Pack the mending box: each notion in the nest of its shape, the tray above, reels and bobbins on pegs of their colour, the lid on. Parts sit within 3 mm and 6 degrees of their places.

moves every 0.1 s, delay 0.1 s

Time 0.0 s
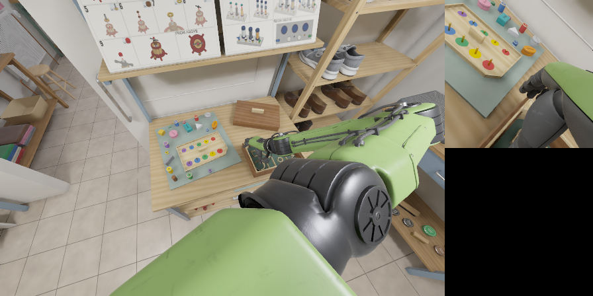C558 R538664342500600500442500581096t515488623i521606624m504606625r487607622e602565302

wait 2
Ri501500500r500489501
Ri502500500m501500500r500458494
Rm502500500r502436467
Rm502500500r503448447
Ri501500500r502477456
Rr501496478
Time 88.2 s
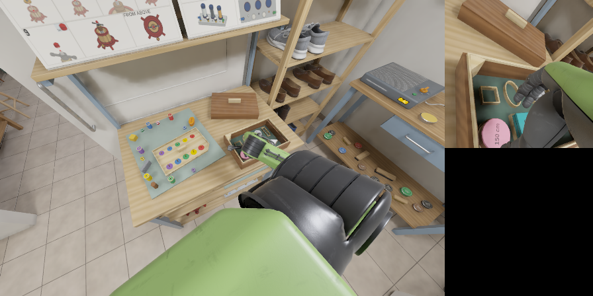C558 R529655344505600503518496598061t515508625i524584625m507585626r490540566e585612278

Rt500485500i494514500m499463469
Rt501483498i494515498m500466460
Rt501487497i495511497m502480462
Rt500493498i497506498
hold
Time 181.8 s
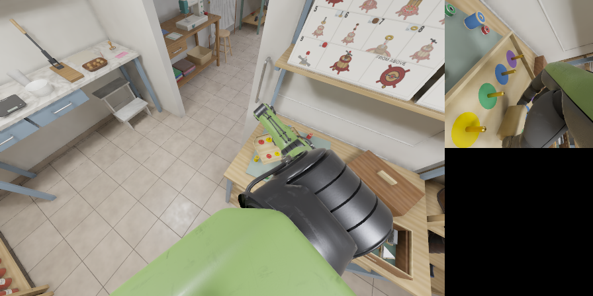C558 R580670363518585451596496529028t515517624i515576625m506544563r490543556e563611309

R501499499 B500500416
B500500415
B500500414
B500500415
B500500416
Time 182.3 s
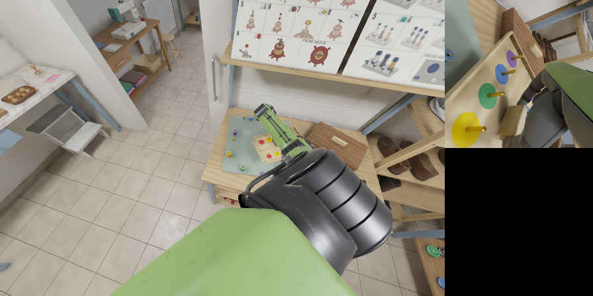C558 R580670363518585451596496529028t515517624i515576625m506544563r490543556e563611309

B500500419
B500500423
B500500428
B500500433
R499499499 B500500439
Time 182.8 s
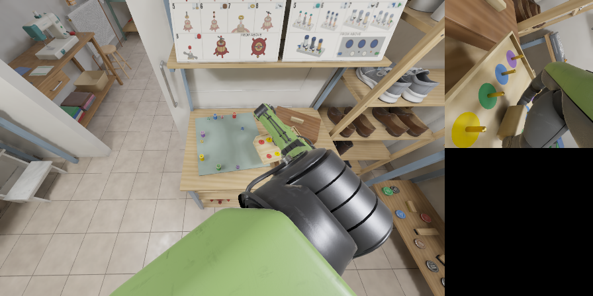C558 R580670364518585451596496529028t515517624i515576625m506544563r490543556e563611309

B500500446
R499499500 B500500454
B500500462
B500500470
B500500478
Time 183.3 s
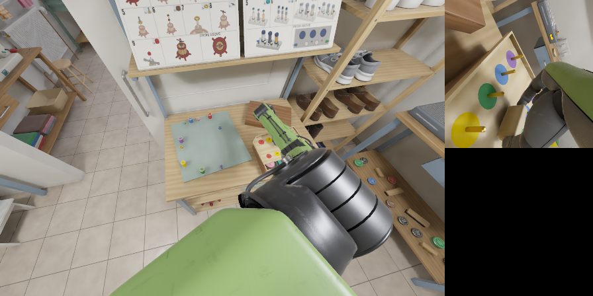C558 R580670364518585451596496529028t515517624i515576625m506544563r490543556e563611309

R498498499 B500500488
hold
R498499500
hold
R500499500
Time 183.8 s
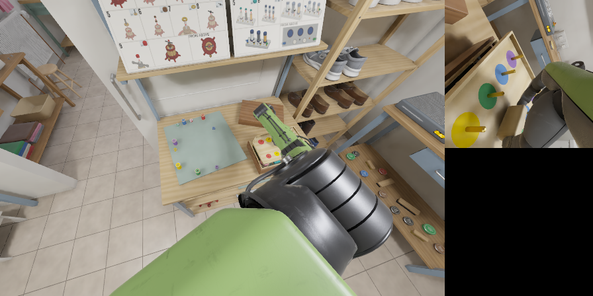C558 R580670364518586451596496529028t515517624i515576625m506544563r490543556e563611309

hold
hold
hold
R501506497
R503513495500501500500
R503516496500501501500
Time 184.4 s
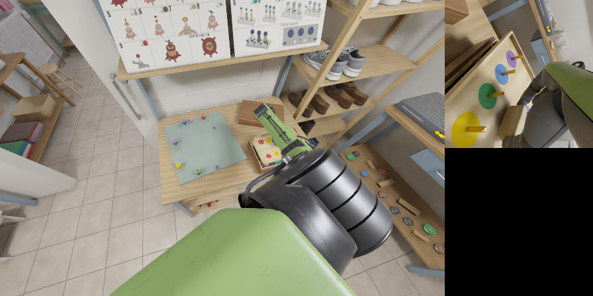C558 R580671363518586451596496529028t515517624i515576625m506544563r490543556e563611309

R502513499
R500509500501500501500
R499506500
R499504500500500501500
R500505500
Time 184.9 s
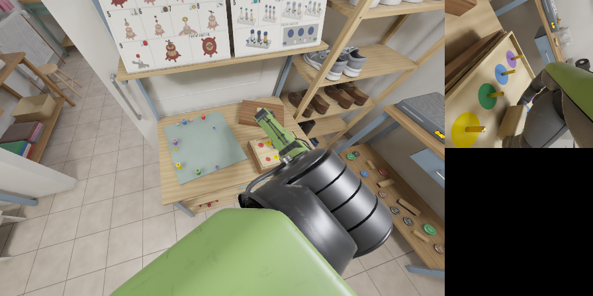C558 R581677362516586452596498528028t515517624i515576625m506544563r490543556e562612309

R500505500
R500505499501500500500
R500505500501500500500
R500504499
R500502500500500501500
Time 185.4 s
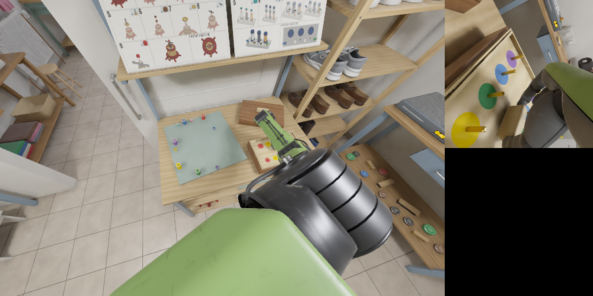C558 R581680362515587452596499528028t515517624i515576625m506544563r490543556e561613309

hold
R500500500500500500500
hold
R500501499t501514498i501487498
Rt500505500i500496500
Rt500499500i500501500
Rt500498500i500502500
Rt500497500i500503500
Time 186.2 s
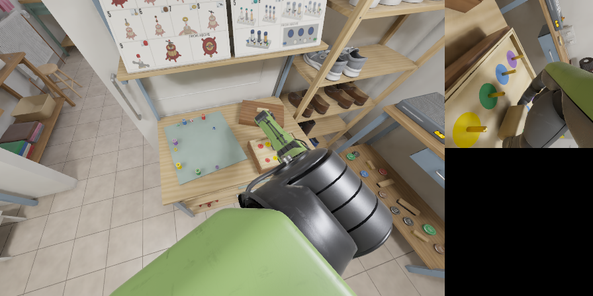C558 R581681362514587452596499528031t515515624i515579626m506544563r490543556e560613309

R500500500t500496500i500504500
Rt500495500i500505500m500499505r500498504
Rm500500506r500499505
Rm500500506r500500506
Rm500500506r500499506
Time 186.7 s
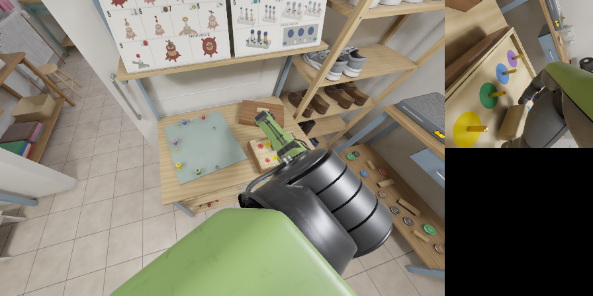C558 R581681362514587452596499528038t514510624i515584626m506544568r490541560e560613309

R500498500m500499505
R500492500500500499500r500499503
R499484500499499498500m500500502
R499477500499498497500r500500501
R499476499499497497500
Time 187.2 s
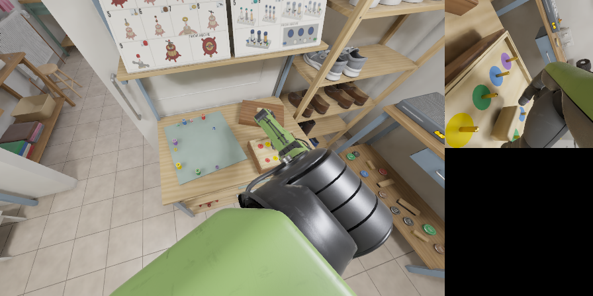C558 R581675362517586452596497529039t515510624i515584626m506543574r490540565e563612308

R500483499
R500494499499499499500
hold
hold
hold
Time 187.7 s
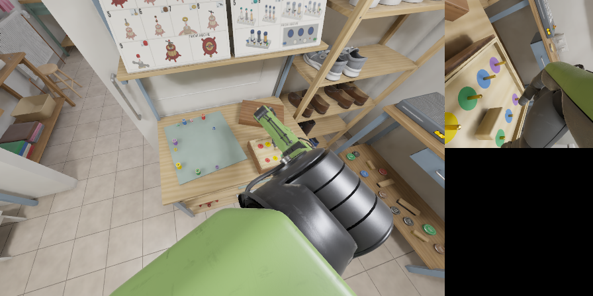C558 R581671362520585451595496531039t515510624i515584626m506543574r490540566e565611308

hold
Ri501501500m500500501
Rt500495501i502506501m499501512
Rt500487501i505514501m498513534
Rt501482499i506516500m499544547
Rt501484497i506514497m501558537
Ri504508498m502549517
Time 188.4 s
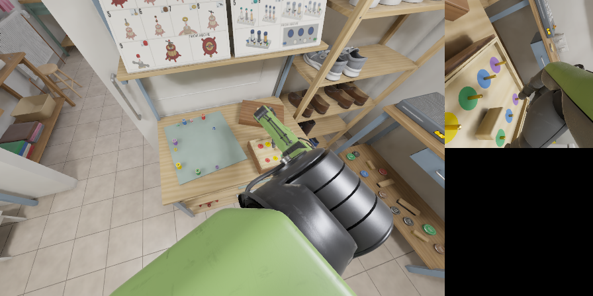C558 R581671362520585451595496531064t515498625i519598627m505556609r490540566e565611308

Rt500495499m502525502
Rm501509500
Ri501502499m500503499
hold
hold
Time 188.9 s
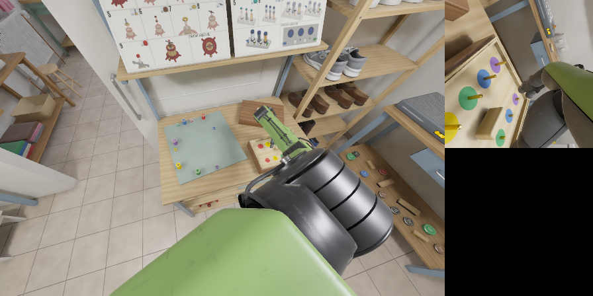C558 R581671362520585451595496531096t515488623i523604625m507606626r490540566e565611308

R489500497501497501500t500508501i500493500m500492500
R476500494502495502500t500511501i500491499m500487500
R465501489504491504500t500514501i500491500m500487501
R460500487505489506500t500513500i500491499m500488500
R459501486505486508500t500513500i500488500m500488500
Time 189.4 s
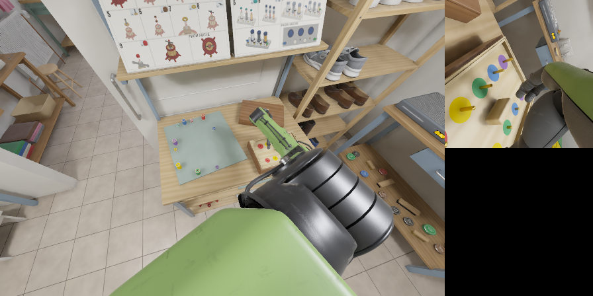C558 R572671360520587456593498538080t515499624i523593625m506594625r490540566e565614303

R462501487504484509500t500513500i500489500m500488500
R466501488504483509500t500502500i500499500m500499500
R469501491503483508500t500507500i500498500m500498500r500500499
R472501492502483508500t500501500i500496500m500496500r500500501
R474502492502482507500t500504500i500495500m500495500r500500501
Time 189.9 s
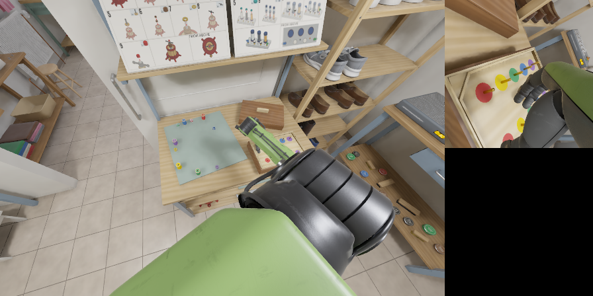C558 R554671354518593469578506563057t515512624i523583625m506584625r490540566e568619292

R476502492502482507500t500499500i500499500m500498500r500500501
R477501493502482506500t500507499i500497499m500498499r500500499
R478501494501481506500t500502500i500498500m500498500r500500499
R478501494501481505500t500505500i500497500m500497500
R479502493502481505500t500499500i500501500m500500501
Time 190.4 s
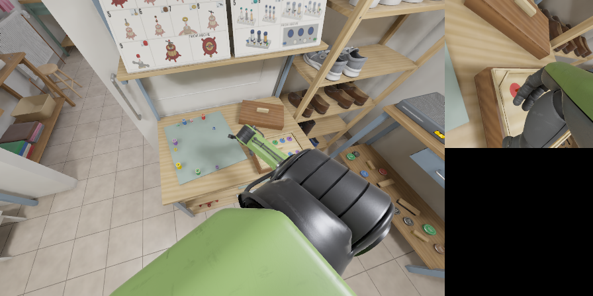C558 R542672351516596478551511585044t515518624i523577625m506578625r490540566e571621285

R479501493502481505500t500499500i501500500m500499500
R479501492502481504500m500501500
R478501492502481504500
R476502492503481505500
R474502492503482505500
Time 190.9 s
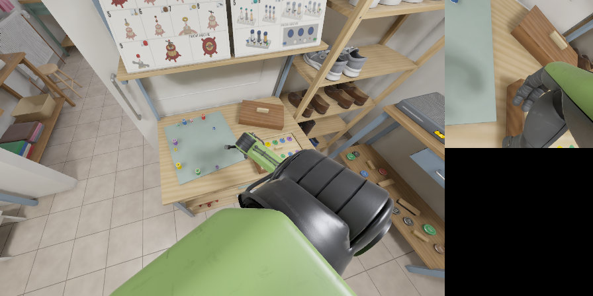C558 R531672348515598486518511598045t515517624i524577625m506577625r490540566e572622278

R472501490503482505500i499500500m500499500
R468501489504482506500
R461502487504482508500
R455503485504484509500
R450503484502487509500
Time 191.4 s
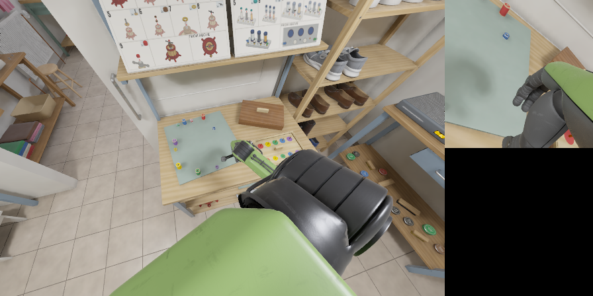C558 R515673343508600497484504599045t515517624i523577625m506577625r490540566e568625269

R446502484501490510500
R445502484499492509500
R446503484498492508500
R448503485498493507500
R452502486497494506500
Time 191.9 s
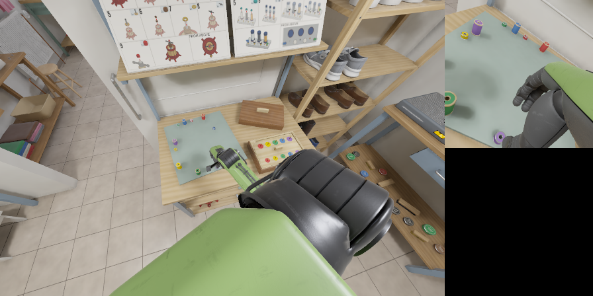C558 R487674336493600498465500594045t515517624i523577625m506577625r490540566e548633258

R459502487497494505500
R466501489498495504500
R479500493499497503500
hold
hold
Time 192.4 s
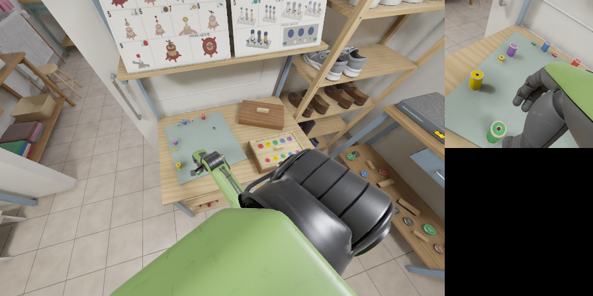C558 R468675330485599493457500590045t515517624i523577625m506577625r490540566e531635254

hold
hold
R496509498
R493517497500499501500
R494522498
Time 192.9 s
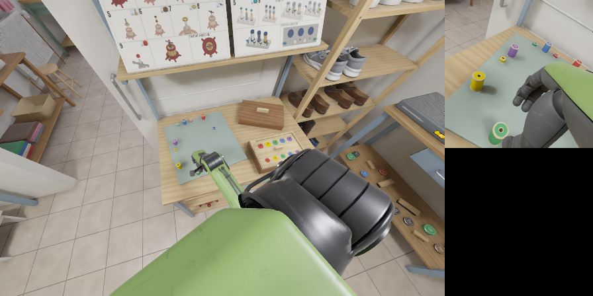C558 R467676330484599493457500590045t515517624i523577625m506577625r490540566e530635253

R498523499500500500500
R500520500
R500515500
R500511500
R500508500
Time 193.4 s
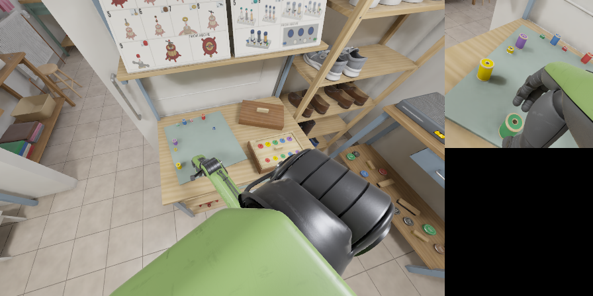C558 R466687329484598492456500590045t515517624i523577625m506577625r490540566e529635253

R500505500
hold
hold
hold
Rt500505500i500496500m500495500
hold
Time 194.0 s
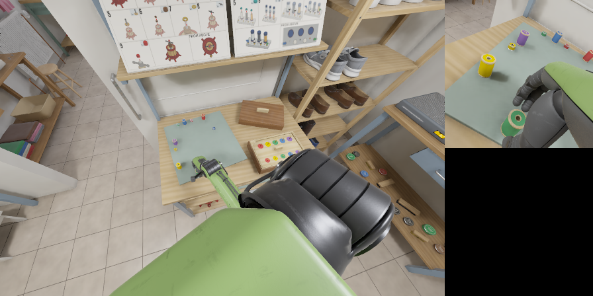C558 R466689329484598493456500590045t515517624i523577625m506577625r490540566e529635253

Ri500496500m500495500
Rt500504500i500496500m500495500
Ri500496500m500495500
Rt500503500i500496500m500495500
Rt500504500i500496500m500495500
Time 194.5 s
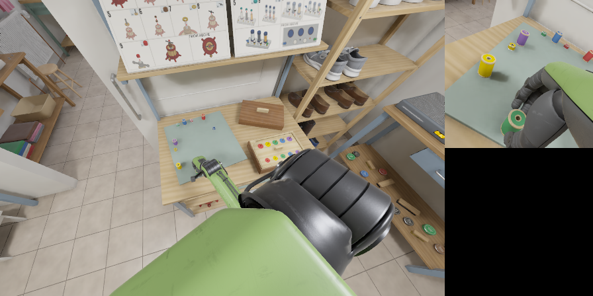C558 R466689329484598493456500590030t515524624i523570625m506568625r490540566e529635253

Ri500496500m500495500
Rt500504500i500496500m500495500
Rt500504500i500496500m500495500
Rt500499500i500496500m500500499
Ri500496500m500500499
